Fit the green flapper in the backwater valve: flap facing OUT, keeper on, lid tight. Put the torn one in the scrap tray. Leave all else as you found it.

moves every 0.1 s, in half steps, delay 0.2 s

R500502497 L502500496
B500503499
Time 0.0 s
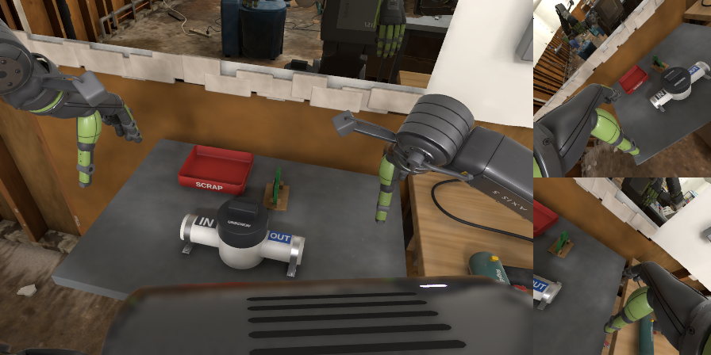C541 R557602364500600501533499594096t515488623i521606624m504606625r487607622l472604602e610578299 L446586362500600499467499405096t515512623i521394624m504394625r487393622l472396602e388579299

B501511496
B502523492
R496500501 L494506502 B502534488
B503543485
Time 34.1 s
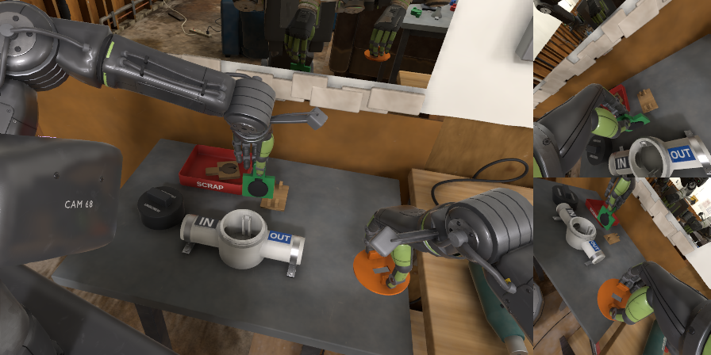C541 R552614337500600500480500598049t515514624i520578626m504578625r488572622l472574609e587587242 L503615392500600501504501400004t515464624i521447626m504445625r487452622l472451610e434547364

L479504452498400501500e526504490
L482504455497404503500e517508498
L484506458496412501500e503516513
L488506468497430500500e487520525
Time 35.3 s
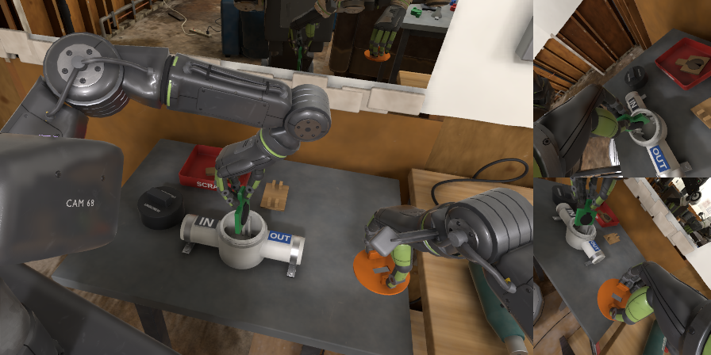C541 R552614337500600500480500598049t515514624i520578626m504578625r488572622l472574609e587587242 L495616375500600500597500476004t515464624i521447626m504445625r487452622l472451610e452554360

L508518501505490506500e483516523
L506522500e475514527
L502528499e469514532
L502532499
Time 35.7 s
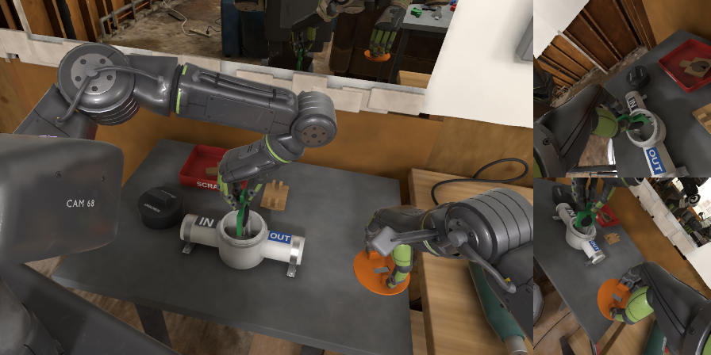C541 R552614337500600500480500598049t515514624i520578626m504578625r488572622l472574609e587587242 L496618376497600503598504482004t515464624i521447626m504445625r487452622l472451610e454558361

L503536500e475502520
L504542499e479496513
L503542497e481496511
L503540497e481496511
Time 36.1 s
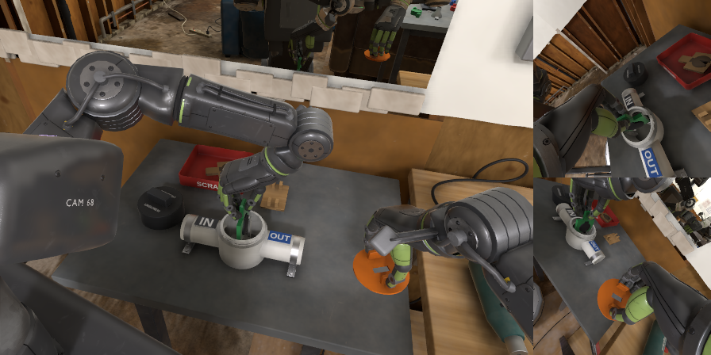C541 R552614337500600500480500598049t515514624i520578626m504578625r488572622l472574609e587587242 L495626376497600503598504482004t515464624i521447626m504445625r487452622l472451610e455561363

L502534499e479496513
L502526499t501488496i500510496m500503499e478494511
L504518499e476494513
L504510499e475492514
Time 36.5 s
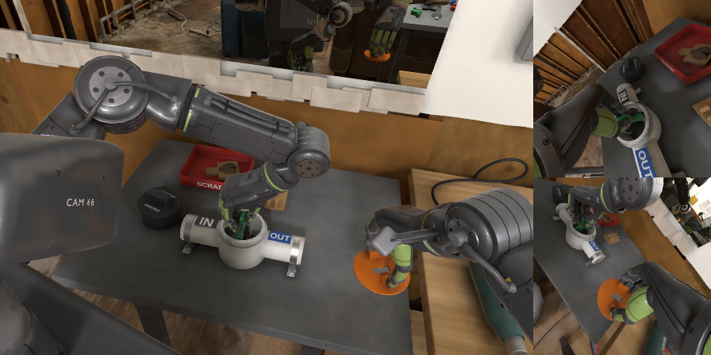C541 R552614337500600500480500598049t515514624i520578626m504578625r488572622l472574609e587587242 L495633375497600503598504482004t515464624i521447626m504445625r487452622l472451610e456562362

L503506500
hold
hold
Lt501490497i499508497
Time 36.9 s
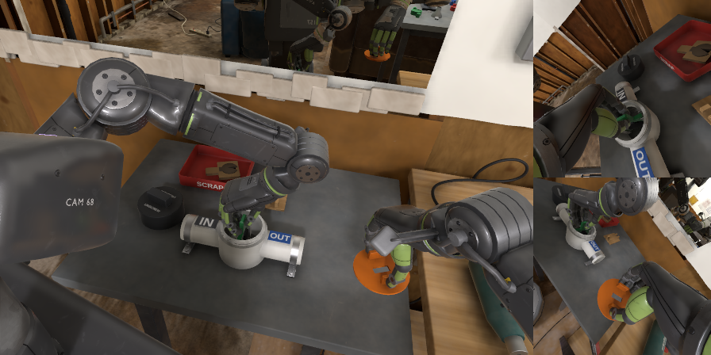C541 R552614337500600500480500598049t515514624i520578626m504578625r488572622l472574609e587587242 L496635375497600503598504482004t515464624i522447626m504445625r487452622l472451610e457563362

L504504499t500496499i499503499m500501500
L504502499t500501500i500499500m500499500r500499500l500499500
L503494497t500503500i500497500m500497500r500497500l500497500
L503474497t500505500i501494500m500495500r500495500l500495500e463486516
L498450501502504499500t500514499i500484499m500488499r499476501l500478500e453478519
L482436510502524499500t500513500i499482499m500488499r500480500e432454514
R499500498500502500500 L463436519500546500500i499487499m500488500e407436512
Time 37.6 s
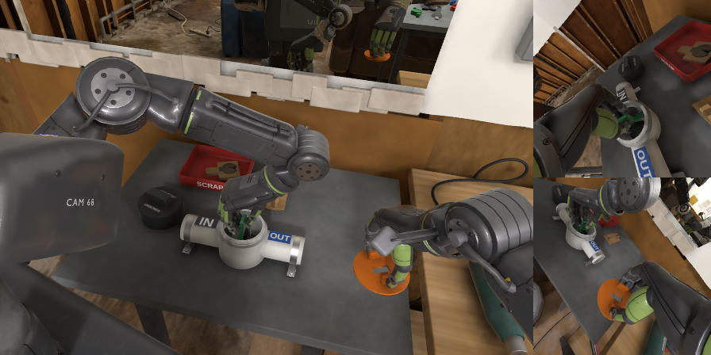C541 R552614337500600500480500598049t515514624i520578626m504578625r488572622l472574609e587587242 L496633375497600503598504482010t514467624i522444626m504442625r487450622l472448610e457562362

R485504507500516500500 L441462527500570500500r501493499l501492499e376442526
R470508521500534500500 L428492536499588498500t501500500i500499500e350460538
R452512534499552498500 L427510537497588500500
R442512543499564498500 L433512532498582501500
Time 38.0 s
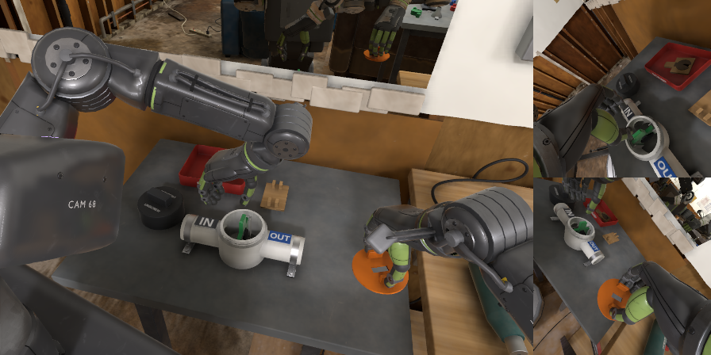C541 R551614338500600500485500599049t515514624i520578626m504578625r488572622l472574609e587586244 L488621380499600504588503452038t514480624i521426625m503428625r487429622l472427610e443552364

R434512547502572499500 L437510528500580503500e333522534
R430514550503578500500e440398674 L437510528501580502500e320536525
R426514552502584499500 L434510531500580500500e307552509
R420514554502588499500 L430510535498586501500e295574490
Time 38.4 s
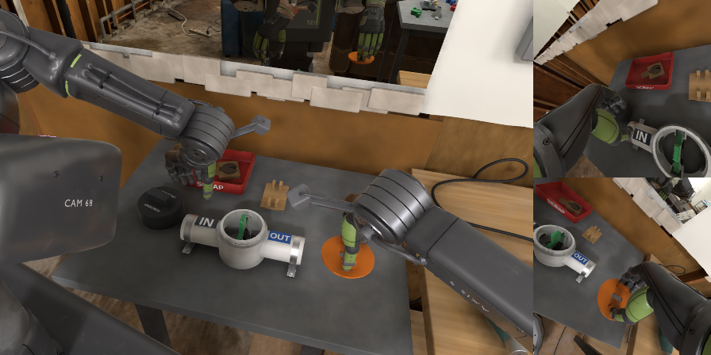C541 R541616346500600499522501598049t515514624i520578626m504578625r488572622l472574609e585576262 L475623387501600502549501413038t515479624i521426625m503427625r487426622l473424609e416551371

R415514558502592499500 L427514535500590503500e292598472
R412516558500594500500t500513498i501492498m500495499 L428526533500586503500e312616457
R411518556500592500500e321484651 L438538530501576502500
R415518555502590499500e323510628 L460546519501552502500
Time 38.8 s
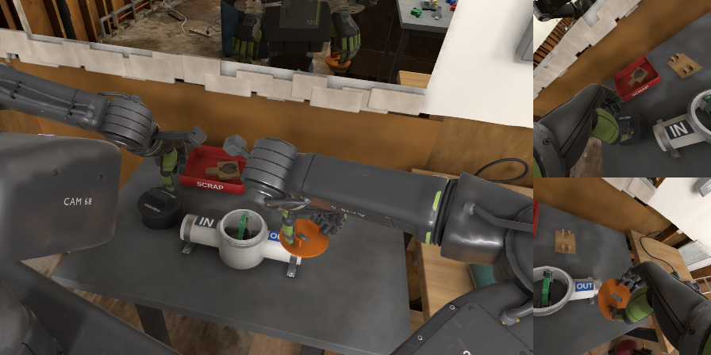C541 R521619360500600499581500559049t515514624i520578626m504578625r488572622l472574609e566560296 L458626396501600500480500402038t515479624i521426625m503427625r487426622l473424609e381563371

R420514551504584499500e339552614 L484546506501524502500e439578476
R438512538503566500500e371562586 L500532497e461558483
R460512521501544502500e394544555 L503514497
R481506509501522502500e421520531
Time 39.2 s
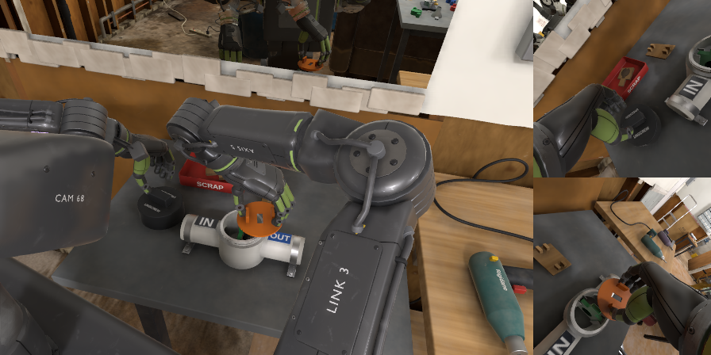C541 R502622373501600500600499496049t515514624i521578625m504578625r488572622l472574609e538562321 L448634400500600500443500418038t515479624i521426625m503427625r487426622l473424609e363578366

hold
hold
hold
R503502497500500500500
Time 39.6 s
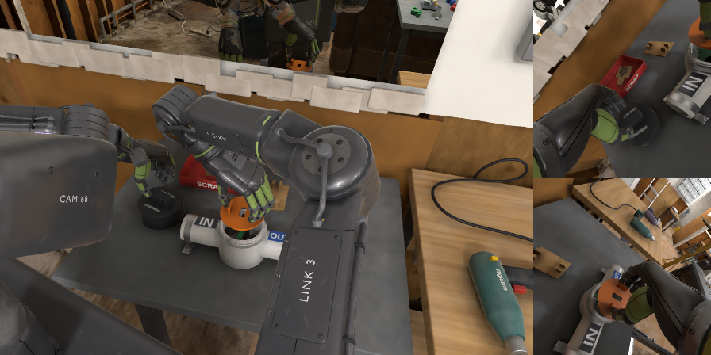C541 R496623376500600500597500475049t515514624i521578625m504578625r488572622l472574609e529567327 L448636400500600500443500418038t515479624i521426625m503427625r487426622l473424609e363580366

hold
L505500496
L506500498
hold
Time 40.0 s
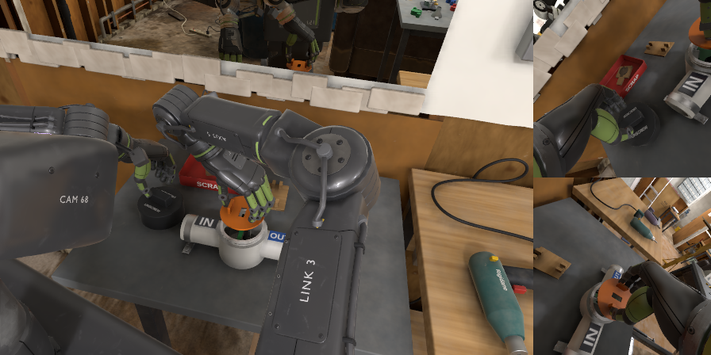C541 R496623376500600500597500476049t515514624i521578625m504578625r488572622l472574609e529567327 L448636400500600500443500418038t515479624i521426625m503427625r487426622l473424609e363580366

hold
Rt502514499m500495500
hold
R505502496 L502506496500496500500t500495500i500504500m501505500r500505500l500505500
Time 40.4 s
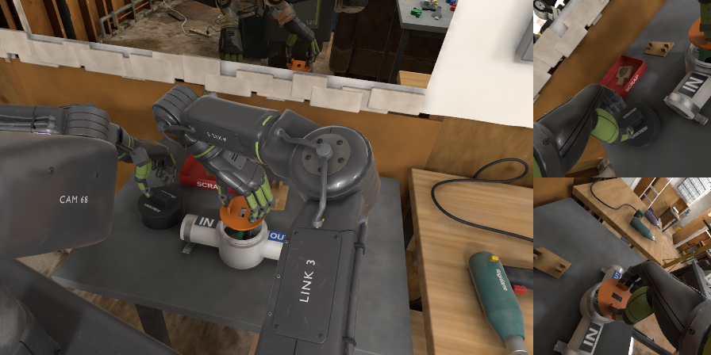C541 R496623376500600500597500476049t515514624i521578625m504578625r488572622l472574609e529567327 L448636400500600500443500418038t515479624i521426625m503427625r487426622l473424609e363580367

R506506495 L500512494500490500500
R506512495 L499520496500488500500t500495500i500504500m500505500r500505500l500505500
R503518495 L502526499t500496500i500504500m500505500r500505500l500505500
R502522496 L503526497t500496500i500504500m500505500r500505500l500505500
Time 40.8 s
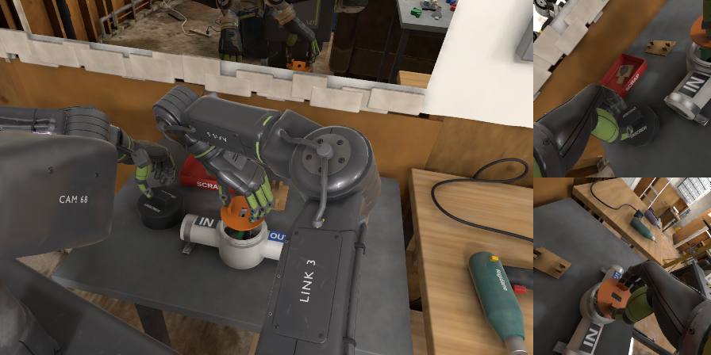C541 R497624376500600500597500476049t516514625i521578625m504578626r488572622l472574609e530567327 L448637400500600500446500416031t515476624i521429625m504430625r487430622l473428609e363580367

R502524496 L503522497i500504500m500505500r500505500l500505500
R503524495e463530522 L503514497t500496500i500504500m500505500r500505500l500505500
R503524495e466534522 L503510497t500496500i500504500m500501500r500505500l500505500
R505520496e463530522 Lt500501500i500505500m500499500r500501500l500505500
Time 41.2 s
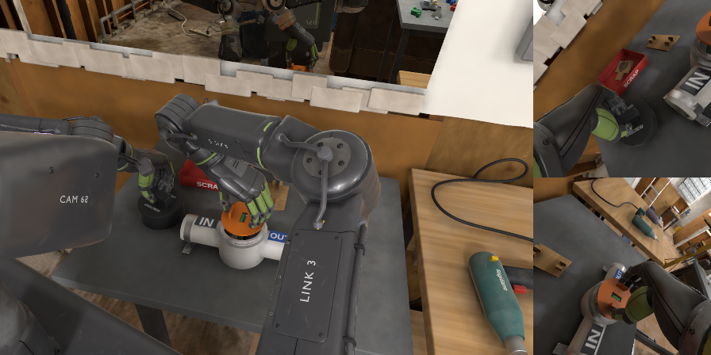C541 R497628376500600500597500476049t516514625i521578625m504578626r488572622l472574609e530569328 L448642400500600500449500414022t515472624i521434625m504436625r487436622l472434609e364582368

R503514497 Lt500499500i499500500m500501500r500501500
R503510497 Lt500494498i500502499m500503499r500502499
Lt501488497i500503499m500504499
Lt501485496i500506498m500504498
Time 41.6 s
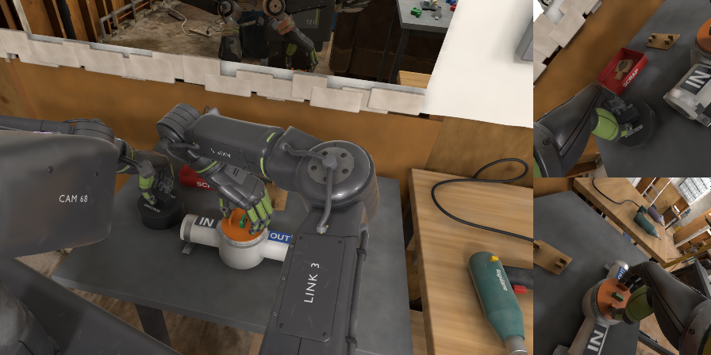C541 R497632376500600500597500476049t516514625i521578625m504578626r488572622l472574609e531573329 L448643400500600500449500414020t515472625i521437626m504437626r487438622l472440609e364582368

hold
Lm500504498
Rt500508499i499496500m500497499 Lt500487497
R502504496t500501500i500499500m500499500 Lm500504499
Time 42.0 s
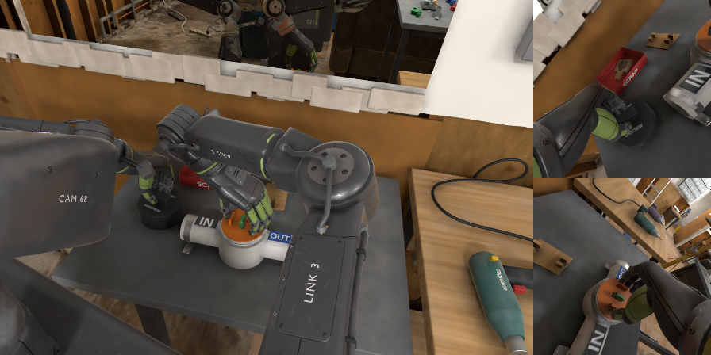C541 R497632376500600500597500476049t516514625i521578625m504578626r488572622l472574609e531574329 L448643400500600500449500414018t516470624i521437625m504438625r487439622l472441609e364582368

Rt500498500i500502500m500502500r500502500l500502500
R502500496t500496500i500504500m500504500r500505500l500505500
R505488496t500492500i500509500m500510500r500513500l500512500
R505466496t500490499i500510500m500511499r500514500l500516499e453480504
R511444491500492500500t499493499r500513500e461462494 L505490496
